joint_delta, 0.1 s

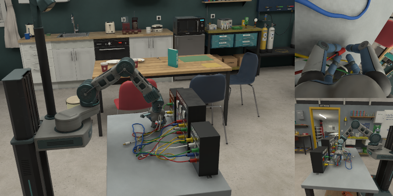R joints -46 57 51 99 -40 27 -50, 581 244 28, 5 57 -82, 50 70 52, 27, tips 0 -24 156, 22 0 156, 0 22 156, -24 0 157. Torso joints 589. Base. Camera 348 -1524 862, 9 93 -35, 99 -11 -3

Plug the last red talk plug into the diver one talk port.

R499495504497500499506499t500497501i495500501m500495501r498500501 B500500500
